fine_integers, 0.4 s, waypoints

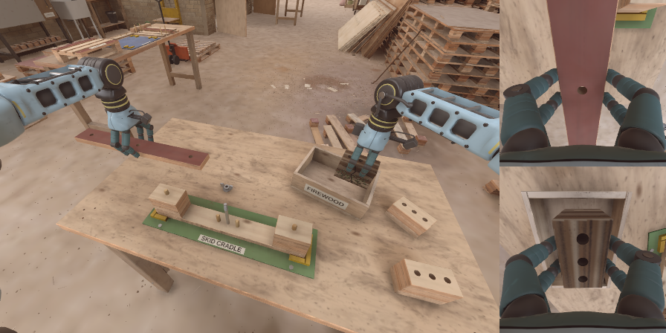R 600 -261 147, 0 0 -100, -89 46 0, 51, tips 19 -34 130, 19 34 131, -19 34 131, -19 -34 131. L 575 420 166, 0 0 -100, -98 18 0, 51, tips 19 33 130, 19 -34 131, -19 -34 131, -19 33 131. Base. Camera 136 11 563, 70 9 -71, 13 -99 0
60013,-26076,14721,16356,-26804,51,5133,1857,-3371,13032,1857,3382,13103,-1857,3369,13105,-1857,-3390,13092,57499,42018,16589,-20100,24108,13,5135,1858,3309,13033,1857,-3446,13090,-1857,-3424,13111,-1857,3340,13099,0,0,0

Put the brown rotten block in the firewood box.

60032,-26200,8091,16510,-26726,43,3665,1857,-1100,12397,1857,-248,11805,-1857,-260,11805,-1857,299,11828,57477,42028,16695,-20067,24063,15,3705,1857,1027,12408,1857,240,11815,-1857,266,11839,-1857,-228,11840,-10,-20,0
